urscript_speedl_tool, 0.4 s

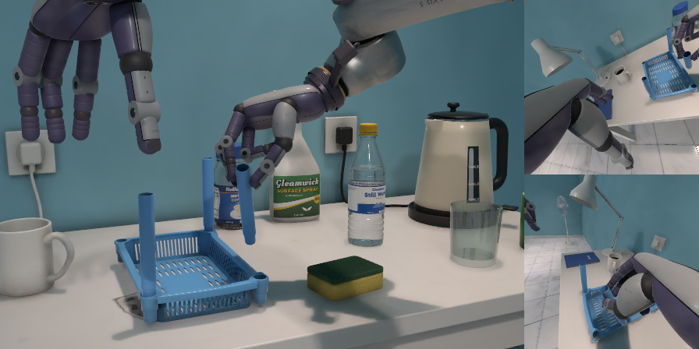R -22 135 725, -29 85 -44, -93 -15 33, 13, tips 17 37 136, 24 67 138, 5 65 137, -11 27 71. L -133 49 469, 0 100 0, 72 0 -69, 106, tips 17 12 136, 28 -115 137, 6 -116 138, -18 -116 134. Camera 310, 0 18 98, 100 1 0

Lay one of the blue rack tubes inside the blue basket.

speedl(in_tool([-0.032, 0.046, 0.028, 0.10, -0.68, -0.30]), a=5) # right
rq_move(254) # right
set_thumb([0.000, 0.000, 0.000]) # right
set_index([0.000, 0.000, 0.000]) # right
set_middle([0.000, 0.000, 0.000]) # right
set_ring([0.000, 0.000, 0.000]) # right
speedl(in_tool([0.000, 0.000, 0.000, 0.00, 0.00, 0.00]), a=5) # left
rq_move(0) # left
set_thumb([0.000, 0.000, 0.000]) # left
set_index([0.000, 0.000, 0.000]) # left
set_middle([0.000, 0.000, 0.000]) # left
set_ring([0.000, 0.000, 0.000]) # left
